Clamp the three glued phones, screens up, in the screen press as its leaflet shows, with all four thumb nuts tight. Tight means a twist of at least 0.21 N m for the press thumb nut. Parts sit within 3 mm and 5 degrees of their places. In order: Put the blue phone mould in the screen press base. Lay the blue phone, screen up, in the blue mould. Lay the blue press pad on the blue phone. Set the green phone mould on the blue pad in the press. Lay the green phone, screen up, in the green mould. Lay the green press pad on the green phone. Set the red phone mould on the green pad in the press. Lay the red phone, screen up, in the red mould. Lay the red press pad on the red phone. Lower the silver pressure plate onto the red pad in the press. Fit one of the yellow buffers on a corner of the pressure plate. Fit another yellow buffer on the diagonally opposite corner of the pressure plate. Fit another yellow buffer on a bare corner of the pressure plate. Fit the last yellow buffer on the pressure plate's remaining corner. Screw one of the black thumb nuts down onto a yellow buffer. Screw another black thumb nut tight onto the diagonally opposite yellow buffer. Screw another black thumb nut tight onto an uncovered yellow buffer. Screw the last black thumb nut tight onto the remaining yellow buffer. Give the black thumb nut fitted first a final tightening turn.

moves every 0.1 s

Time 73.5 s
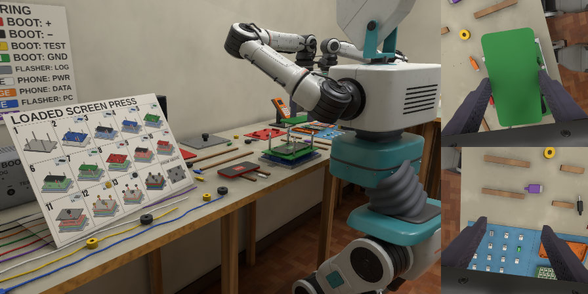C516 R609565598500600500429500571085e681515609 L573563552501600500556500417073e514493504

B500500525
B500500542
R498500499 B500500551
L499499499 B500500550
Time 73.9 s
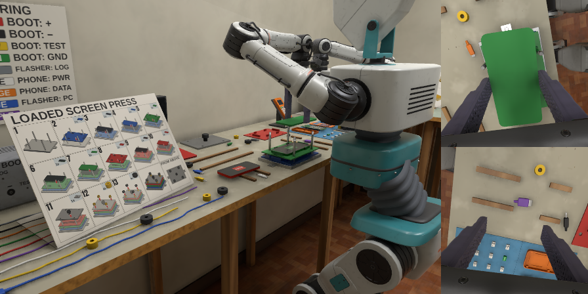C516 R597565595500600500422500563085e667515615 L567563546500600500565500424073e514493492

B500500540
B500500522
R501500501 L501500501
R502500501
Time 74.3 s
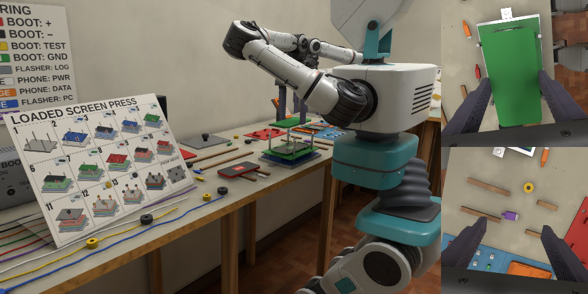C516 R588565592500600500417500556085e657515618 L562563540501600500571500430073e514493483

hold
hold
R499500501500500500509 L500502500
R495503509500501500500 L501511500
